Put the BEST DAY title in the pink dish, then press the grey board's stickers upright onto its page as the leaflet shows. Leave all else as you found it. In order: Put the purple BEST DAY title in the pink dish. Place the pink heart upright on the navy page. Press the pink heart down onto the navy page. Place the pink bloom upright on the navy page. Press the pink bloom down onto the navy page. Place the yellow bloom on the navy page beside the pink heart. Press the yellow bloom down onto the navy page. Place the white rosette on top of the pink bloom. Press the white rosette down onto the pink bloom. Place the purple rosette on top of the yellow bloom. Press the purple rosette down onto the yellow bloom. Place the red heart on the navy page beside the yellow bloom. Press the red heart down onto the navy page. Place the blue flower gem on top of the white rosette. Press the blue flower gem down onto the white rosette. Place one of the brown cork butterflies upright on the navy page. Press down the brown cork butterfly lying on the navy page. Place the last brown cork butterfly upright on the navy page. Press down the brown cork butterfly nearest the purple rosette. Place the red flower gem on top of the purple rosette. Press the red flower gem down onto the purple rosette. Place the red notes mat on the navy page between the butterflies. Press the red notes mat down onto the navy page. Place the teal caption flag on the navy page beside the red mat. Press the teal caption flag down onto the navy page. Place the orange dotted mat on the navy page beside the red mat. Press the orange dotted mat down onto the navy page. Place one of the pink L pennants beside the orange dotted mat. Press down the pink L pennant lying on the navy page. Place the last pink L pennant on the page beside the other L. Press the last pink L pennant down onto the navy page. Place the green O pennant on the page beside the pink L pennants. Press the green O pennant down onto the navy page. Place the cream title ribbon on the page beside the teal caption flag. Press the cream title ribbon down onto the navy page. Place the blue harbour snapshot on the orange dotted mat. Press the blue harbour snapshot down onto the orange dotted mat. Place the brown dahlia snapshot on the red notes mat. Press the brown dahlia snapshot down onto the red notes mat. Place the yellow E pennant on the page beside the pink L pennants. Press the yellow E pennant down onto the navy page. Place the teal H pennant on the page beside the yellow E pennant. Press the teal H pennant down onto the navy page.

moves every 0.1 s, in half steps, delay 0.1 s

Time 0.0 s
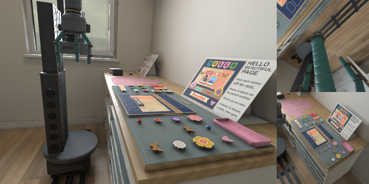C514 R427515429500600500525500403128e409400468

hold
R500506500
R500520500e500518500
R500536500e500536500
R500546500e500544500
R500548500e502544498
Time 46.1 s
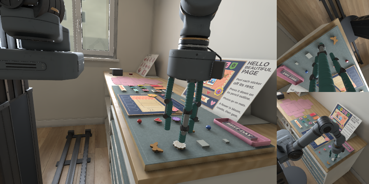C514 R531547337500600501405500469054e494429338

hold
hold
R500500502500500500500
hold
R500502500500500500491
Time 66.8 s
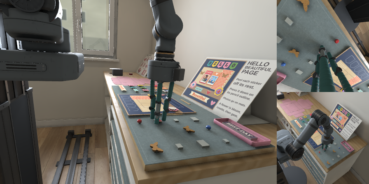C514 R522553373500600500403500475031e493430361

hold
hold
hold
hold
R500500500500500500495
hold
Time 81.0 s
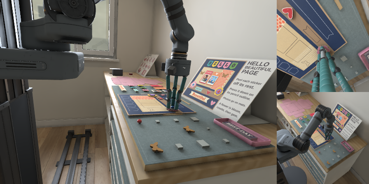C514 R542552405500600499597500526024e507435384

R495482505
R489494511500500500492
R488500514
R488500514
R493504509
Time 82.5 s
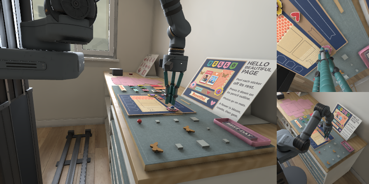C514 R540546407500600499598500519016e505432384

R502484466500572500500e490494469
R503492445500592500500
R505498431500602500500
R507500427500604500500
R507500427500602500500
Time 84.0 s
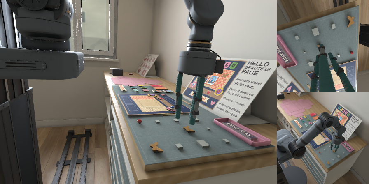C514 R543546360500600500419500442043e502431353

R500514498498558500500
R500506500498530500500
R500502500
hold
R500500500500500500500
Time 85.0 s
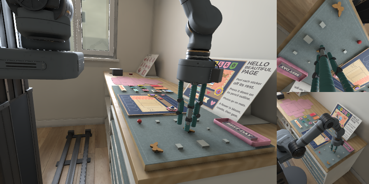C514 R543551359500600500403500475035e504434353

R500508500500500500500
R500504500
hold
hold
R500500500500500500483
hold
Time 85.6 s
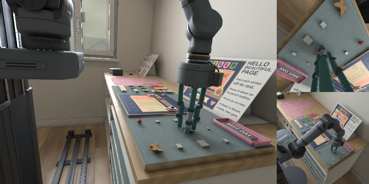C514 R543553359500600500403500475034e505435353

hold
hold
hold
hold
R500500500500500500493
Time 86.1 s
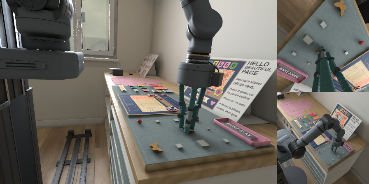C514 R543553359500600500403500475023e505435353

R500500500500500500504
hold
hold
hold
hold
R500488500
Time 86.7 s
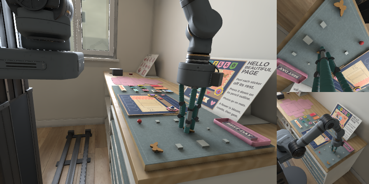C514 R543553359500600500403500475022e505435353

R500476500500496500500
R498470502500478500500
R495468507500456500500
R490470519500428500500
R482476532500406500500
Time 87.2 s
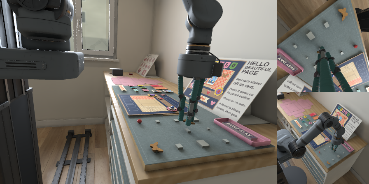C514 R543546360501600500412501452022e502431353

R472486550498398502500
R466496563500398502500e482490534
R462500569500398502500e481494539
R460500569500398502500
R460500569502398500500
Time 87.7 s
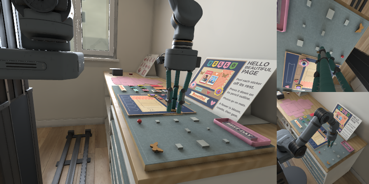C514 R534544376500600500490500401022e498427361

R460500569502398502500
R460500567500398502500
R462502567500398502500
R467504559500398502500
R474506548500398502500
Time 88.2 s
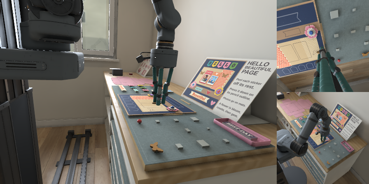C514 R523544396500600500583500444022e493424376

R482512532500396502500e497510523
R490518517500400502500
R495518507502420500500
R498516502502444500500
R500508500500470500500
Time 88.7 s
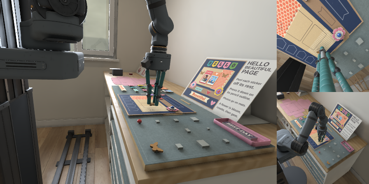C514 R520548401499600500598501521022e494427380

hold
hold
R500500500500500500500
hold
R500506500500498500500
R500518500500496498500
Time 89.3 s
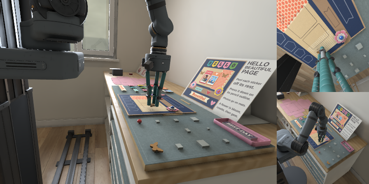C514 R520549401499600499597501526022e494427381

R500524502500496498500
R498520500
R498512500
R500506500
R500502500500498500510
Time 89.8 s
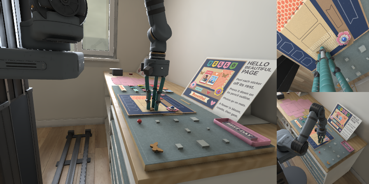C514 R520553401500600499596500528022e496430382

R500502500500498500508
hold
hold
hold
hold
R500490500
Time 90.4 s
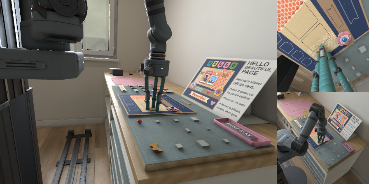C514 R520554401500600499596500529031e496430382

R502482500
R508486503
R515496504500502500493
R519500506
R517502506
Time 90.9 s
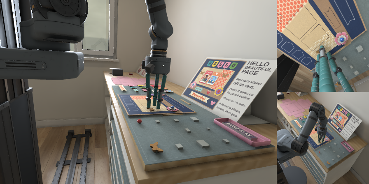C514 R522551401500600499596500528031e496429382

R508506503
R504510501
R502512500
R500512500
hold
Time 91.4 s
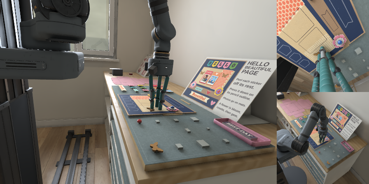C514 R524553402500600499596500528024e498431383

hold
R500490500
R500474500
R498476500
hold
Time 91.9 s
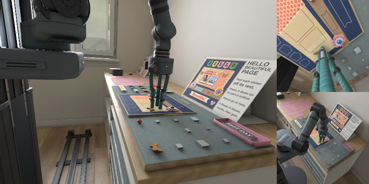C514 R524550402500600499596500528024e496428382

hold
R502500500
R500496498500502500500
R500484496500522500500
R499474488500546500519
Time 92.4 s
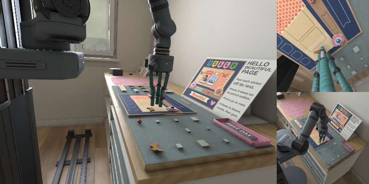C514 R524548402500600499597500525024e496427381

R495476460500572500500
R491484431500594500500
R489492411502602500500e480488434
R488498401500604500500e477490430
R485500399500604502500
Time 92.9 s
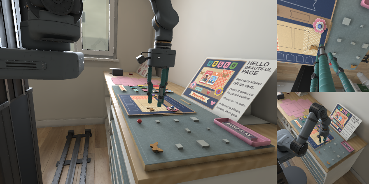C514 R522544385500600500586500449043e491423367

R485500399500604502500
R487500399500604500500
R487500399500604500500
R485500399498602500500
R487500399498602500500
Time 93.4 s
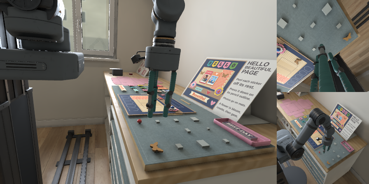C514 R518544358500600501503501400043e486421349

R488500401498604500500e476506438
R489502409498604500500e477508444
R489510429498602500500e491508459
R494518454498600500500
R499520478498580500500
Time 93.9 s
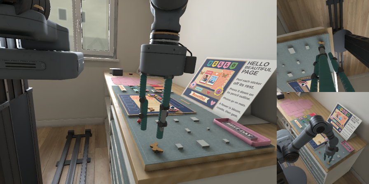C514 R514545334500600501418500442043e482423335

R499518490498558498500
R500510496498532498500
R500504500
hold
hold
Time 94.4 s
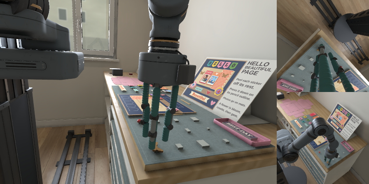C514 R514549332500600500403500476043e484424335

R500510500500498500492
R500522498500496500500
R500522498
R500516500
R500508500
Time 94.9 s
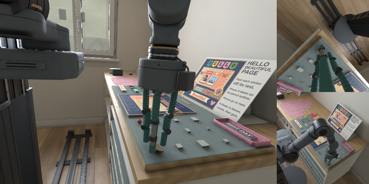C514 R514552332500600500403500474035e486427334

R500504500
R500502500
hold
hold
R500500500500500500483
hold
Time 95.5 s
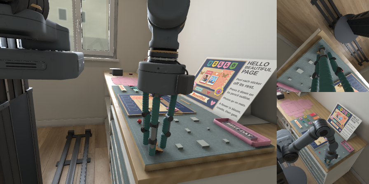C514 R514553332500600500403500474035e487428334

hold
hold
hold
hold
R500500500500500500493
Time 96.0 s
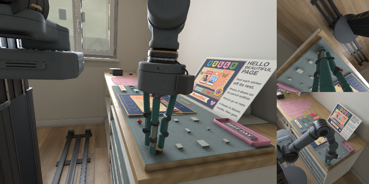C514 R514553332500600500403500474023e487428334

R500500500500500500504
hold
hold
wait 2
R500488500
R500474502500498500500
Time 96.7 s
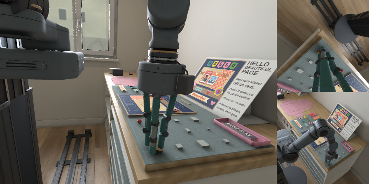C514 R514553332500600500403500474022e486427334

R498462512500480502500
R498456529500460502500
R494468567500436500500
R491486606500418500500
R488498627500410502500
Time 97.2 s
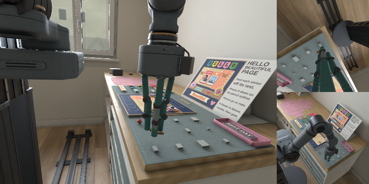C514 R513544343501600500420500440022e482420344

R488500630502410502500
R488500630502410502500e505500576
R488500630502410502500e502506578
R488500630502408502500
R488502630502408502500
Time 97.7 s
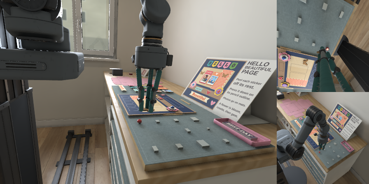C514 R510544378500600499494499400022e484420366

R490502630502410502500
R488500630502410502500
R488500630502410500500
R488500630502410500500
R488500629502408502500
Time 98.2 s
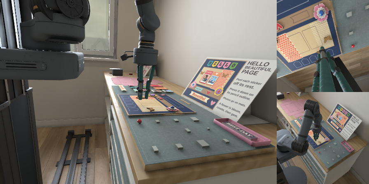C514 R508544411500600499567500425022e486422385

R489502624502408502500
R491508608502410500500
R493514586502414500500e501526558
R496520549502428500500
R500524518502448500500
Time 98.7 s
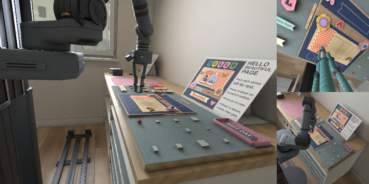C514 R505545442499600499600501502022e487429407

R500516504502472500500
hold
hold
hold
hold
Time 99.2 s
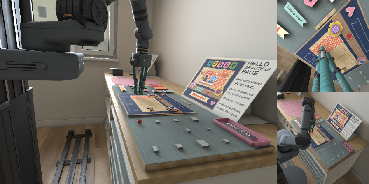C514 R505549444499600499596501526022e488431410

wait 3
R502500498
hold
R500500500
hold
R498506502498500502500
R498518502497498506500
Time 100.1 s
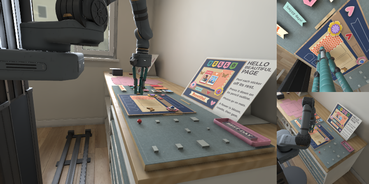C514 R505549444499600499596501526022e488431411

R498524502497496506500
R500520502
R500512500
R500506498
R500504498500500502510
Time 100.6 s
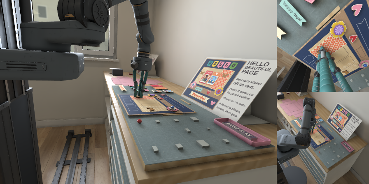C514 R505553445496600497596505528022e490435413

R500502500500500502508
hold
hold
hold
hold
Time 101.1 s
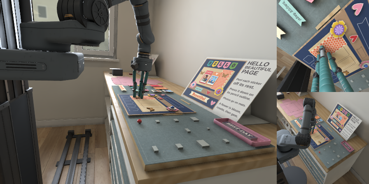C514 R505554444495600498596506528030e491435413

R500490500
R502482500
R508488503501500496500
R513496506501500494493
R517500506501500494500
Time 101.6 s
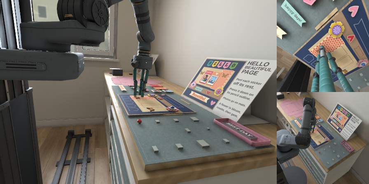C514 R507551445497600498596503528030e490433412

R517500506501500494500
R510506503
R502512500
R500512500
R500510500
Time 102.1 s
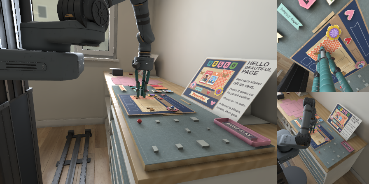C514 R509553446500600499596500528024e491434413

hold
hold
R500488500
R500474500
R500476500
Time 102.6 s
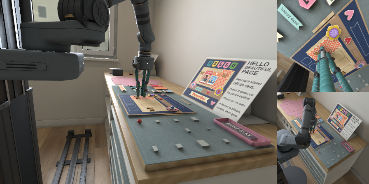C514 R509550446500600499596500528024e490433412

hold
hold
hold
hold
R499484494502522500512
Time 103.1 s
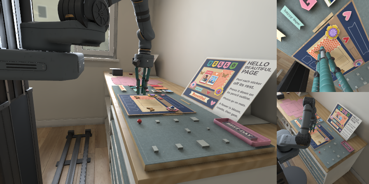C514 R509549446500600499596500528024e490432412

R500470484502548500500
R498472454500574500500
R496484422500594500500
R496494402500602500500
R497498394500604502500
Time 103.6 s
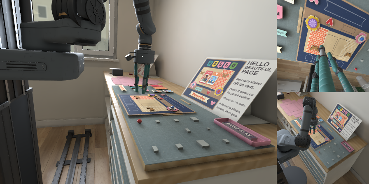C514 R508544430500600500590500457035e487425399

R497500392500604502500e486486419
R497500392500604500500
R494500390500604500500
R495500392500602502500
R497500392498602502500
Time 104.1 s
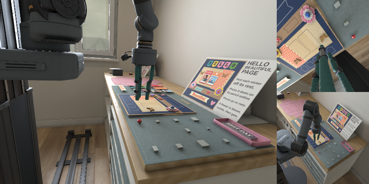C514 R507544403500600501523501403036e484422381

R497500392498604500500
R497500394498604500500
R496502400500602500500e480498434
R496508420498602500500
R497516444498598500500
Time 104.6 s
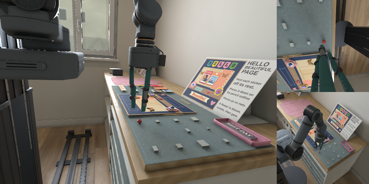C514 R505545373500600501425501434036e479420360

R500522472498580500500
R501522490498558500500
R500512498500532500500
hold
hold
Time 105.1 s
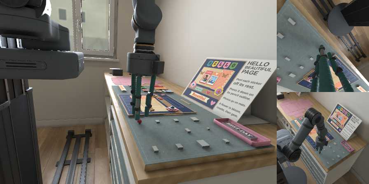C514 R505549369500600501403500475036e481422358

R502512498498498500492
R504522498
R504522500
R500516500
R500508500
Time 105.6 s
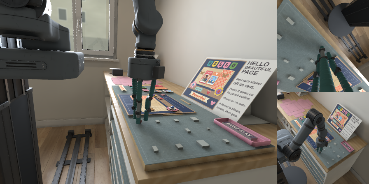C514 R506553369500600500403500475027e484425360

R498504500
R500502500
hold
hold
R500500500500500500483
hold
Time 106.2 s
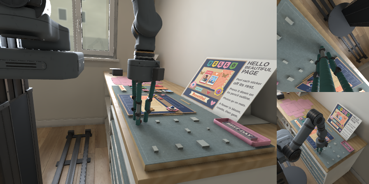C514 R506554369500600500403500475027e484426360

hold
hold
hold
hold
R500500500500500500495
